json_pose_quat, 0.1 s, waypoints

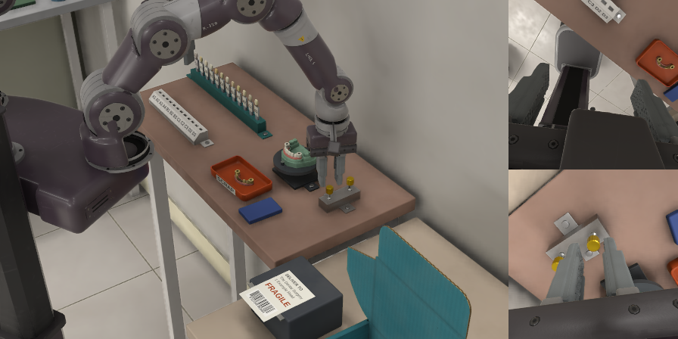R 366 -484 77, -1 1 -100, -63 78 1, 25. L 410 -62 254, 0 0 -100, 0 -100 0, 94. Base. Camera -865 -1059 1061, 69 43 -58, 50 -86 -4
{"right": {"position": [0.366, -0.484, 0.077], "rotation": [0.002, 0.332, -0.943, -0.004], "gripper": 0.025}, "left": {"position": [0.410, -0.062, 0.254], "rotation": [0.001, -1.000, 0.000, 0.001], "gripper": 0.094}, "base": [0.000, 0.000, 0.000]}

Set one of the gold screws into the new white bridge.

{"right": {"position": [0.367, -0.484, 0.077], "rotation": [0.001, 0.324, -0.946, -0.003]}, "left": {"position": [0.410, -0.062, 0.253], "rotation": [0.000, -1.000, 0.000, 0.000]}, "base": [0.000, 0.000, -0.001]}
